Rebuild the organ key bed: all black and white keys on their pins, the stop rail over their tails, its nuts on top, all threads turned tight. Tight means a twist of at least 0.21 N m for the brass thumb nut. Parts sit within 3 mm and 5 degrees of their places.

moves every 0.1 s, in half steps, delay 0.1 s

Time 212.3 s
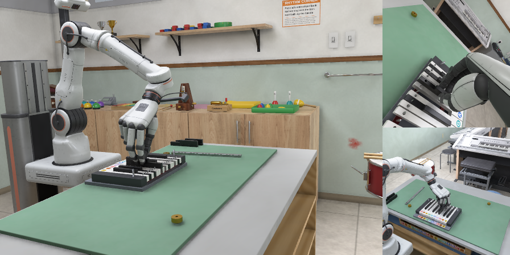C510 R454581559487599502460497408007t521554676i533582678m509581678r486561580l469560572e387472631

R500496500
hold
R500498500500500500500
hold
hold
hold
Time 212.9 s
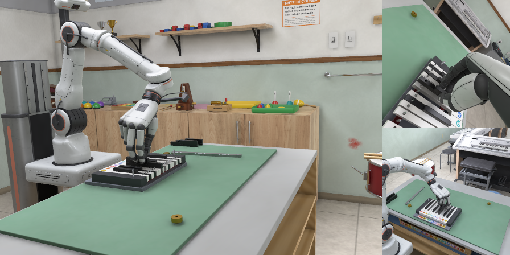C510 R454581559487599502460497408007t521554676i533582678m509581678r486561580l469560572e387472631

hold
R500498500
R500494500501500502500
R500492500505500504500
R500494500505498504500
hold
R498502501
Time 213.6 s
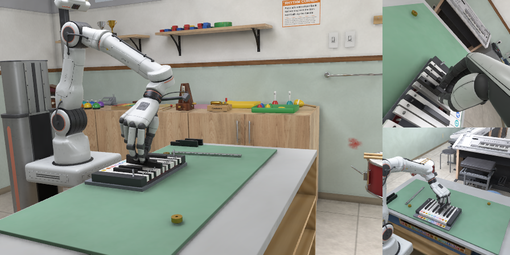C510 R454580559485599504460498408007t522554676i533582678m509581677r486561580l469560572e388472630

R498506501
R500510500
R500510500
R500498500
hold
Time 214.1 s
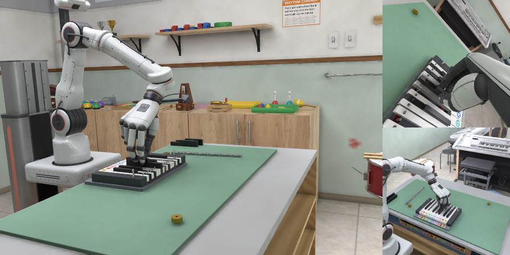C510 R454581559485599504461498408007t521554676i533582678m509581677r486561580l469560572e389472630

hold
hold
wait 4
R500496500
R499494498501498502500
R498492497503498505500
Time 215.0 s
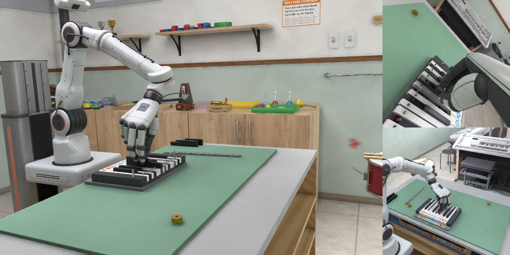C510 R454581559485599504461498408007t521554676i533582678m509581677r486561580l469560572e388472630

R498494497503498505500
hold
R498502501
R498506501
R498508501
